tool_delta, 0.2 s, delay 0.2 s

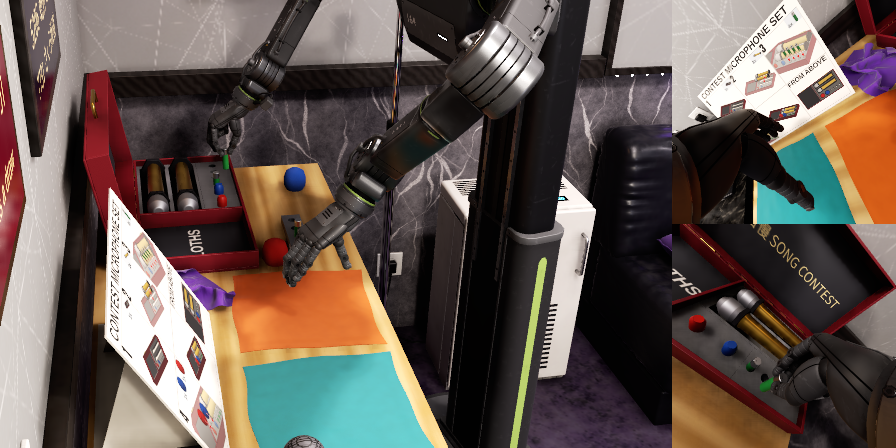R -226 818 1870, 1 100 -1, -98 1 -20, 5, tips 13 29 104, 20 47 105, 5 48 105, -9 35 47, -18 35 43. L -6 734 1221, 0 100 0, 92 0 39, 81, tips 13 10 103, 18 -89 104, 3 -90 105, -11 -90 102, -24 -88 86. Base. Camera 911, 1 47 88, 100 -3 0

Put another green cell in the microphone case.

R497523515499499500495t502516495i498491497m500491496r500500500l500500500 L500500500500500500500
